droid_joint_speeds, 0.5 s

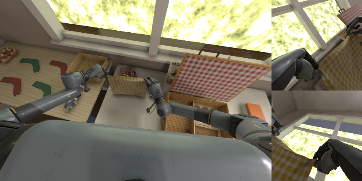R joints 25 44 -81 82 -106 -68 155, 483 -30 1034, 84 46 -29, 25 14 96, 0, tips 17 43 121, 24 56 124, 6 54 123, -14 43 57. L joints -8 69 -33 108 -12 8 67, 498 246 1036, 34 -33 -88, -75 48 -46, 0, tips 17 -39 124, 24 -52 125, 6 -44 122, -14 -43 56. Torso joints 866. Base. Head 6 63. Camera 113 7 1601, 45 5 -89, 10 -99 0

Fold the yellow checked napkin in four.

[-0.18, -0.04, -0.04, 0.06, 0.06, -0.02, -0.20, 1.00, 0.000, 0.000, 0.000, 0.000, 0.000, 0.000, 0.000, 0.000, 0.000, 0.000, 0.000, 0.000, -0.26, -0.06, 0.07, 0.08, -0.09, -0.08, -0.12, 1.00, 0.000, 0.000, 0.000, 0.000, 0.000, 0.000, 0.000, 0.000, 0.000, 0.000, 0.000, 0.000, 0.000, 0.000, 0.000, 0.000, 0.00, 0.00]
